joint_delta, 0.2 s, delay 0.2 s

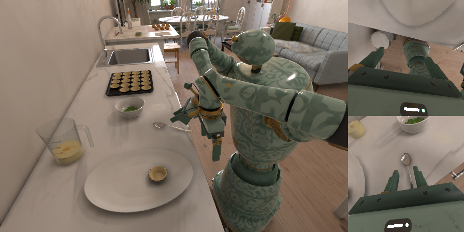R joints 148 -9 -110 107 -129 112 98, 488 19 76, 70 -34 -63, -44 -90 0, 39. L joints 170 52 -131 119 164 -107 87, 411 258 120, -7 0 -100, 0 -100 0, 110. Torso joints 184. Camera 586 690 547, -11 -82 -57, -99 15 -3

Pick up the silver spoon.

R460450431534422492593495
